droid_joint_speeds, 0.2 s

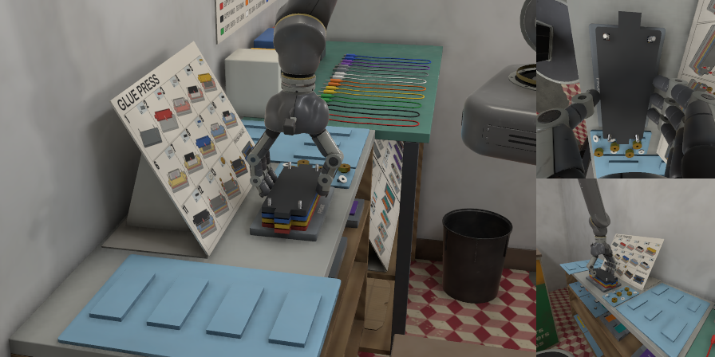R joints -3 33 14 127 -26 24 10, 470 117 64, 2 2 -100, 95 31 3, 79, tips 0 -53 176, 30 50 178, 0 50 178, -30 50 178. Torso joints 853. Base. Camera -162 1225 616, 49 -78 -39, -85 -52 -1

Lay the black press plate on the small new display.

[0.11, -0.23, 0.15, 0.01, 0.04, 0.35, -0.21, 0.42, 0.000, -0.016, 0.000, 0.000, 0.008, 0.000, 0.000, 0.010, 0.000, 0.000, 0.010, 0.000, 0.000, 0.000, 0.000, 0.00]
